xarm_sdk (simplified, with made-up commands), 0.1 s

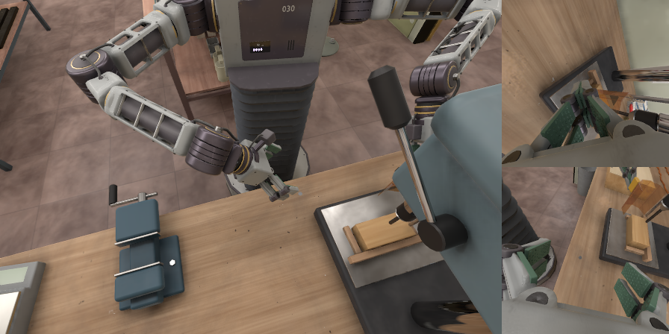R 554 -14 1118, -16 66 -73, 97 23 -1, 112. L 570 353 1098, 71 4 -70, 70 3 71, 0. Camera 848 -84 1655, -51 -1 -86, 4 100 -4
right.set_servo_cartesian([553.9, -13.9, 1118.0, -179.5, -42.7, 103.1])
right.set_gripper_position(848)
left.set_servo_cartesian([569.8, 353.5, 1097.8, 134.8, 0.0, 92.8])
left.set_gripper_position(0)

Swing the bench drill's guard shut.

right.set_servo_cartesian([554.0, -13.9, 1117.9, -179.5, -42.8, 103.1])
left.set_servo_cartesian([566.7, 310.3, 1097.5, 135.0, -0.2, 96.3])
